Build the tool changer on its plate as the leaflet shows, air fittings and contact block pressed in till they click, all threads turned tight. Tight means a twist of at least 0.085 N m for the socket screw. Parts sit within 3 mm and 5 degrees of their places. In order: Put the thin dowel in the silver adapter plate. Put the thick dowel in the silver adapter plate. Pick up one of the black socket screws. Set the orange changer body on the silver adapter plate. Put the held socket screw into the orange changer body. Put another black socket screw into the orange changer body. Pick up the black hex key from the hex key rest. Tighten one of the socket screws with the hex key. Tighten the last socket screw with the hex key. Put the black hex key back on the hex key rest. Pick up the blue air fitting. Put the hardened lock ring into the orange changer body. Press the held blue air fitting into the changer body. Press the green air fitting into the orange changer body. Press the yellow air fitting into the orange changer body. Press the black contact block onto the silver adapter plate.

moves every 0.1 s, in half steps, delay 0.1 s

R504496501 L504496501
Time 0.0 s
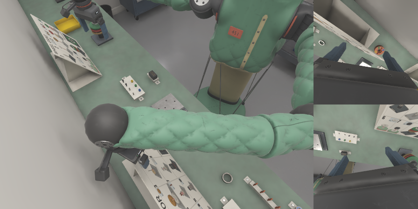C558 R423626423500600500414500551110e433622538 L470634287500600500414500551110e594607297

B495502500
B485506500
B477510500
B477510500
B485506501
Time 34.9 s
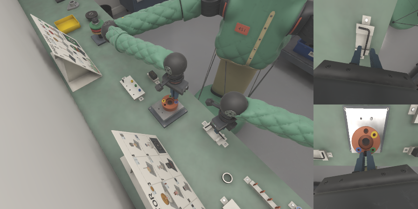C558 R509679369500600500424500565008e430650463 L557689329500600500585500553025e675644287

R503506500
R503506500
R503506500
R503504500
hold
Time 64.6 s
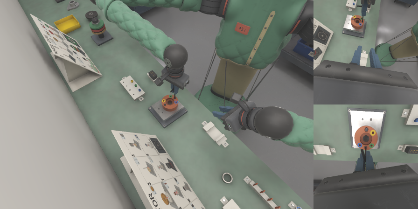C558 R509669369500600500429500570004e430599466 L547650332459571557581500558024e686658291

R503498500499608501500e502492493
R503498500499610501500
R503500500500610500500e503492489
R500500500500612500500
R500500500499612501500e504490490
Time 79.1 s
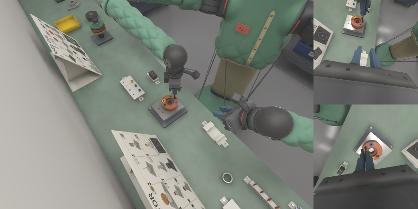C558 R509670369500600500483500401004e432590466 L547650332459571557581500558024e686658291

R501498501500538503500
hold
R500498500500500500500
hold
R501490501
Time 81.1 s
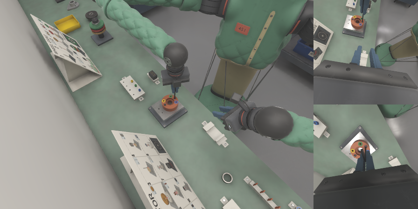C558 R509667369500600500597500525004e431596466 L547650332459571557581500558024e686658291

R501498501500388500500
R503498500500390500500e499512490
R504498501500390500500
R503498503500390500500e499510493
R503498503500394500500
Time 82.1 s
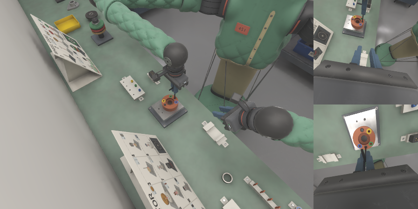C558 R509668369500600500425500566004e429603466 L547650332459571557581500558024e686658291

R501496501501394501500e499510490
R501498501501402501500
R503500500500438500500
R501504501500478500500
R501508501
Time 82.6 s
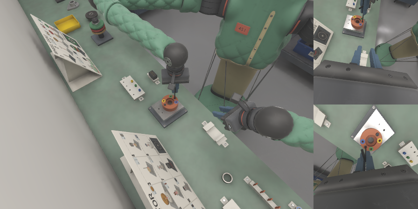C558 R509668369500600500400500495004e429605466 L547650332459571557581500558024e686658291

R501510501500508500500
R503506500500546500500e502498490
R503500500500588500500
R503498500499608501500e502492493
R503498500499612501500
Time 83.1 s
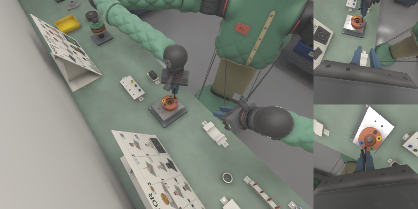C558 R509670369500600500407500537004e429604466 L547650332459571557581500558024e686658291

R503498500500612500500e503496489
R503498500500614500500
R501498501499612501500e503492492
R501498501499612501500
R501498501499614501500e503492492
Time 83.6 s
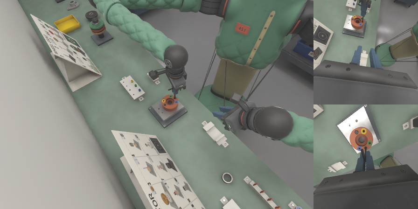C558 R510670369500600500486500599004e429602465 L547650332459571557581500558024e686658291

R501498499500612500500
R501498499500614500500e502490493
R500498500499612501500
R501498501499612501500e503492494
R501498501499610501500
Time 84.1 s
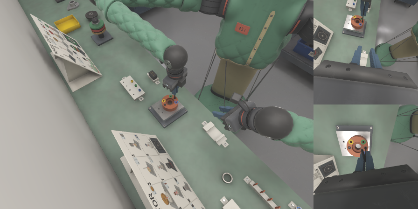C558 R509670369500600500579500562004e430599466 L547650332459571557581500558024e686658291

R501498501499612501500e503492492
R500498500499612501500
R500498500500612500500e503492492
R500498500500614500500
R501498501499610501500e504492490
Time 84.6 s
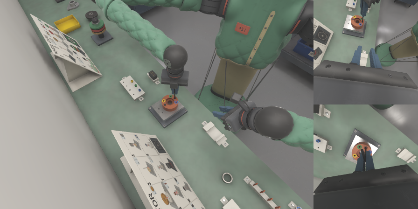C558 R509670369501600500592499461004e430596466 L547650332459571557581500558024e686658291

R501498501500610503500
R501498501500610503500e503490489
R501498501500612500500
R501498501500608500500e504492490
R501498501499572501500
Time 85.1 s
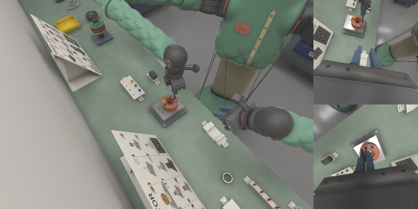C558 R509670369501600500514500401004e431593466 L547650332459571557581500558024e686658291

R501498501499528501500
hold
hold
R501498501501514501500
R501498501501528501500
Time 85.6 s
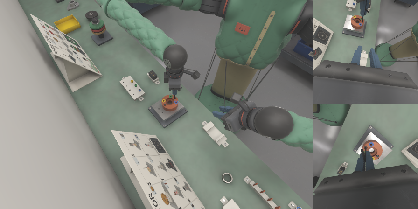C558 R509670369500600500491500400004e431593466 L547650332459571557581500558024e686658291

R501498501499534501500
R501498501499534501500e503494492
R501498501500534500500
R501498501500534500500
R501498501500534500500
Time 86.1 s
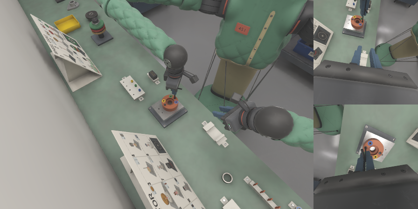C558 R509670369500600500461500408004e432592466 L547650332459571557581500558024e686658291

R501498501500532500500
R501498501500522500500
hold
hold
R501498501500488500500
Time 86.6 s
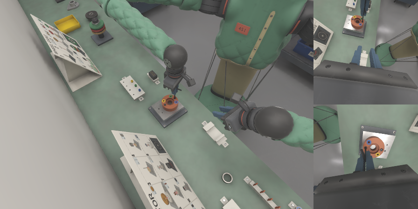C558 R509670369500600500445500416004e432592466 L547650332459571557581500558024e686658291

R501496501500476500500
R500482500501474501500e502496490
R500468500500472503500e504486493
R499470499499456501500e503492494
R499482499500438500500e499504496
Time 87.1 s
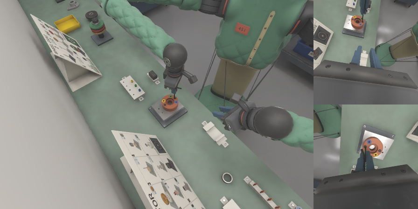C558 R509666369500600500466500406004e432590467 L547650332459571557581500558024e686658291

R497492497500420500500e499512490
R496496496500408500500e497520489
R493498496500400500500
R493500496500396500500e496518493
R494498494499398501500e499510490
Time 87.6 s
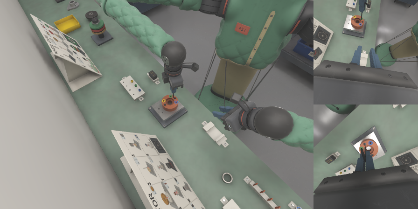C558 R507665368500600500537500407004e431593467 L547650332459571557581500558024e686658291

R496496496499396501500e499514490
R496498496500394500500
R493498496500392500500e497518491
R493498496500396500500e499512490
R494498497500394500500e499514490
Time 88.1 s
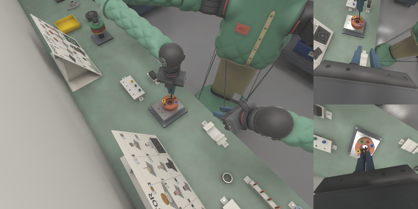C558 R505665366500600500598500479004e430596467 L547650332459571557581500558024e686658291

R496498496500392500500
R494496494499396501500e497514491
R494498494499396501500e499512490
R493498496500394500500e499514490
R494498497501396501500e499516487
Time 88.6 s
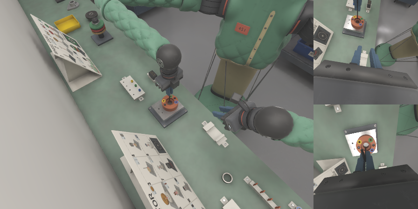C558 R503665365500600499572501570004e430599467 L547650332459571557581500558024e686658291

R496496496500396500500
R496498496500394500500e499514490
R494500494500392500500
R494498494500392500500e499512490
R493496496500396500500e502510487
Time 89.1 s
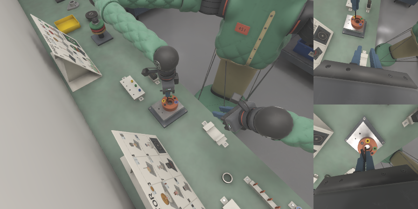C558 R501666363500600500481500598004e429603467 L547650332459571557581500558024e686658291

R493496496499394501500e502512487
R496498496499396501500e500510489
R496498496501394501500
R494498494501398501500
R494498494500400500500e499514490
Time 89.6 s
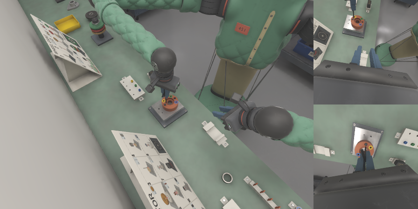C558 R498666361500600500405500530004e429606466 L547650332459571557581500558024e686658291

R494498497500414500500e500508492
R499496499500436500500
R500498500499466501500
R501498501499488501500
hold
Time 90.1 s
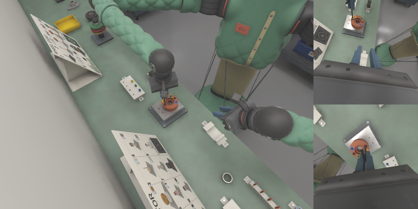C558 R497666361500600500404500473004e428607467 L547650332459571557581500558024e686658291

R503496500
R503496500
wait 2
R504502501
R504506501
R503510500
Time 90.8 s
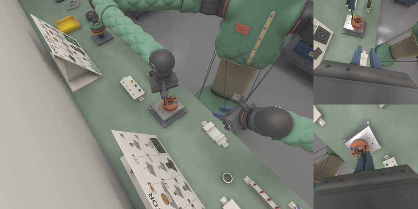C558 R497667361500600500404500472004e428607467 L547650332459571557581500558024e686658291

R503512500500508500500
R503506500500546500500e502502487
R503500500500588500500
R503498500500608500500e502494490
R503498500500612500500
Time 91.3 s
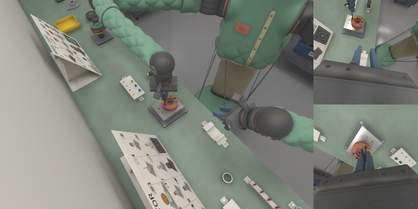C558 R497669361500600500403500525004e428607466 L547650332459571557581500558024e686658291

R503498500499614499500e503494492
R504498501497614500500
R504498501499610501500
R503498500500610500500e502496490
R503498500500612500500
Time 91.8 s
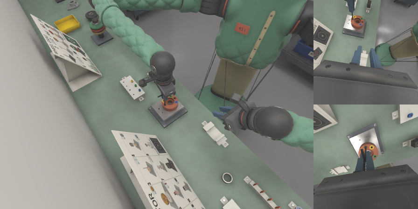C558 R497669360500600500464500593004e429606466 L547650332459571557581500558024e686658291

R503498500500612500500e502490493
R503498500500610500500
R503498500499614499500
R503498500499610501500e502496490
R503498500499610501500
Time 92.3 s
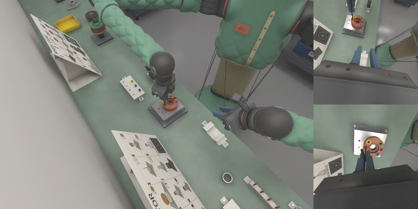C558 R497669360500600500563500578004e429603466 L547650332459571557581500558024e686658291

R503498500500612500500e502490493
R503498500499610499500
R503498500500610500500
R503498500500612500500e502494490
R501498501499610501500
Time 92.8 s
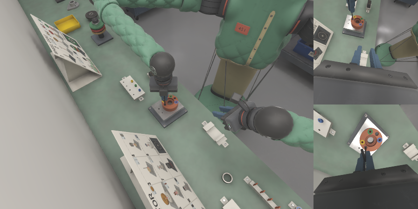C558 R497669360500600501599500484004e430601466 L547650332459571557581500558024e686658291

R501498501499610501500e503492492
R501498501500612500500
R503498500500612500500e503492489
R503498500500610500500
R503498500500614500500e502490493
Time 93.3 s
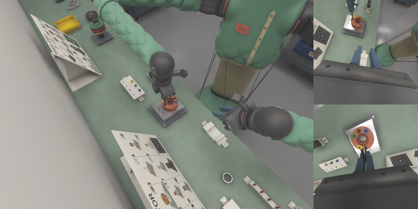C558 R497669360500600500527500404004e430597466 L547650332459571557581500558024e686658291

R503498503499614501500
R504498501499606501500
R503498500500486500500e500504489
hold
hold
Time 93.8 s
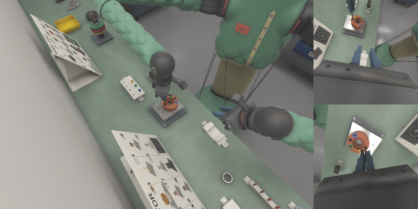C558 R497669360500600500489500401004e431596466 L547650332459571557581500558024e686657291

hold
hold
R501486501
R503478503499492499500
R504480501499454499500
R503490500500412500500e499508490
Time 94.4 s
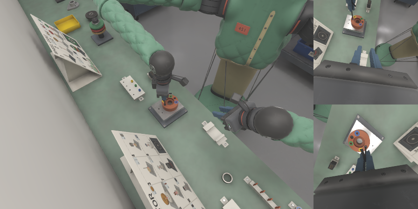C558 R497667360500600500498500400004e430596467 L547650332459571557581500558024e686658291

R501498501500394500500e499510490
R503498500499390501500
R503498500499390501500
R503496500500390500500e499514487
R501496501500388500500
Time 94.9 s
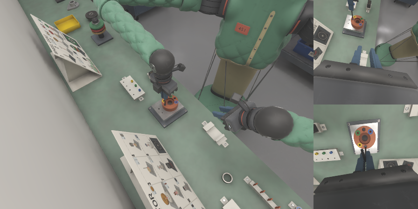C558 R497666360500600500583500444004e430599466 L547650332459571557581500558024e686658291

R503496503499390501500e500512489
R503498503500390500500
R504498501500388500500e500512486
R503498500500390500500
R503496500500390500500e497512491
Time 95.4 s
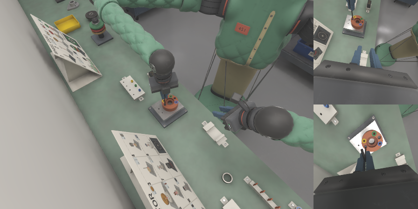C558 R497666360500600500590500543004e429602466 L547650332459571557581500558024e686658291

R503498503500390500500
R503496503500388500500e499508493
R503496503500390500500
R503496500500388500500
R503498500500388500500e497514491
